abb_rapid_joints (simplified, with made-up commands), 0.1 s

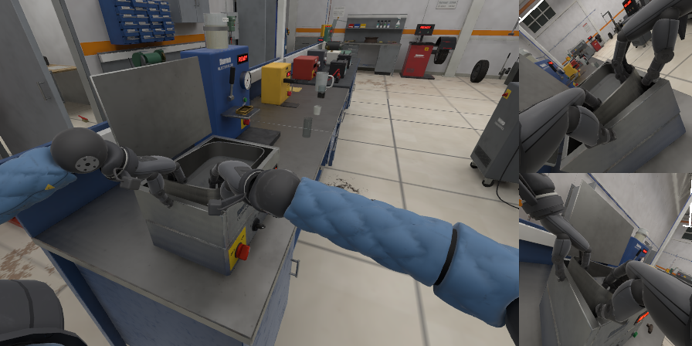R joints 89 -22 -92 68 46 -32 62, 411 381 233, 3 50 -86, 54 72 44, 26, tips 17 31 124, 26 75 124, 6 72 126, -15 72 120. L joints 132 118 -113 135 -115 69 -152, 359 483 216, 14 2 -99, -98 -13 -15, 19, tips 19 -32 125, 25 -69 127, 6 -66 127, -15 -70 123. Torso joints 420. Head 36 32. Camera 115 58 565, 69 49 -53, 58 -81 0
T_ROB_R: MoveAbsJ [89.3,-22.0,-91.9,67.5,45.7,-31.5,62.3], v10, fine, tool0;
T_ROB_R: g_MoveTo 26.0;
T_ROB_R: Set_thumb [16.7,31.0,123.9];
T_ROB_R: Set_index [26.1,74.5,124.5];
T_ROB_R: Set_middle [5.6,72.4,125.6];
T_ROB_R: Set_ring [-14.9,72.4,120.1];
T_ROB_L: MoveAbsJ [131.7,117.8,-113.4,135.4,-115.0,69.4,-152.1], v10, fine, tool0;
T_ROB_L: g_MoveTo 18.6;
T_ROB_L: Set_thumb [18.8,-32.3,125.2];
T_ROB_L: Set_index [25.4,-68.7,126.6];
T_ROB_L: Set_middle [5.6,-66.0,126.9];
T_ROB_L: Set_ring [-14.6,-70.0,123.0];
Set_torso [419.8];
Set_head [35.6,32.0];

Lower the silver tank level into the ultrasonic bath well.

T_ROB_R: MoveAbsJ [89.0,-21.7,-92.0,68.1,45.2,-32.0,62.8], v30, fine, tool0;
T_ROB_R: g_MoveTo 30.9;
T_ROB_R: Set_thumb [15.3,25.9,124.7];
T_ROB_R: Set_middle [5.6,72.4,125.7];
T_ROB_R: Set_ring [-14.9,73.5,120.3];
T_ROB_L: MoveAbsJ [131.8,118.3,-113.2,136.6,-115.8,69.6,-151.1], v50, fine, tool0;
T_ROB_L: g_MoveTo 4.1;
T_ROB_L: Set_thumb [23.6,-61.5,114.1];
T_ROB_L: Set_index [23.5,-51.9,121.9];
T_ROB_L: Set_middle [5.6,-52.2,121.2];
T_ROB_L: Set_ring [-12.7,-52.7,117.1];
Set_head [35.6,32.1];
